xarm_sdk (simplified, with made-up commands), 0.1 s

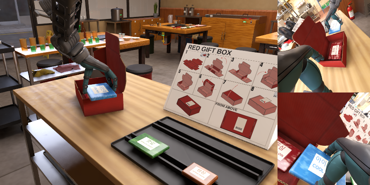R 69 -289 945, -1 -1 -100, 98 -18 0, 91, tips 15 -8 124, 21 99 126, 4 97 125, -13 97 122. L 69 106 1045, 1 2 -100, -42 91 1, 96, tips 15 13 123, 24 -104 125, 6 -107 125, -10 -40 66. Base. Camera -248 -1084 1262, 49 79 -37, 85 -53 -1
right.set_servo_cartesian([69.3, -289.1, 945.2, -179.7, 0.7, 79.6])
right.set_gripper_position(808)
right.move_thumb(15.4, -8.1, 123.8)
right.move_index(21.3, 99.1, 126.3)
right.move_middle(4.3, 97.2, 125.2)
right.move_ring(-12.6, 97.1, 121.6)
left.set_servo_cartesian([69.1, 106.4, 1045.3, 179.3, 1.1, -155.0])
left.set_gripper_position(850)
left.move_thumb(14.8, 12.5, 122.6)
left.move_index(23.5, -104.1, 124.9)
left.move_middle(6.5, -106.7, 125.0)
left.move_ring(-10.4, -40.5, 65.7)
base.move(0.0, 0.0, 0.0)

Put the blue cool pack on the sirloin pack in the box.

right.set_servo_cartesian([84.3, -240.6, 944.2, -179.7, 0.5, 79.7])
right.set_gripper_position(675)
right.move_thumb(14.7, 21.9, 125.8)
right.move_index(21.0, 87.1, 128.7)
right.move_middle(3.9, 90.1, 125.2)
right.move_ring(-12.7, 91.8, 122.4)
left.set_servo_cartesian([69.1, 106.4, 1045.1, 179.3, 1.1, -155.0])
left.move_thumb(14.8, 12.6, 122.6)
left.move_index(24.2, -106.1, 124.3)
left.move_middle(6.5, -106.9, 124.9)
left.move_ring(-10.4, -40.4, 65.3)
base.move(0.0, 0.1, 0.0)
